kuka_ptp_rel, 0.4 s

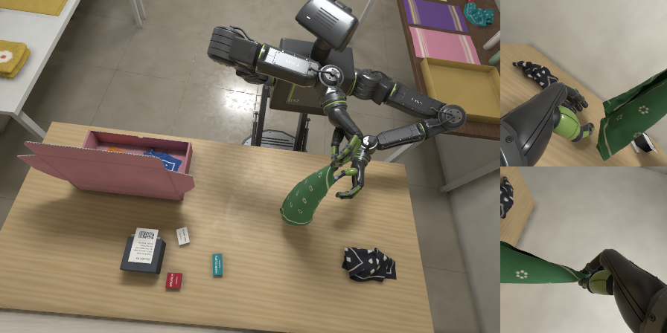R joints 145 22 -102 105 65 -60 18, 506 -1 465, 85 -32 -41, 42 89 19, 0, tips 13 48 124, 23 53 126, 3 45 125, -13 47 122, -28 49 109. L joints 106 66 -131 141 159 51 12, 448 122 173, 45 -87 -22, -89 -46 0, 33, tips 15 -23 124, 21 -70 125, 4 -71 125, -12 -71 122, -28 -73 109. Torso joints 328. Base. Camera 835 -256 1082, -43 5 -90, -8 99 10

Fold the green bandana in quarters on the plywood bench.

L: PTP_REL {A1 1.28, A2 0.89, A3 0.29, A4 -1.60, A5 0.33, A6 -4.47, A7 0.19}
L: GRIP(32.8)
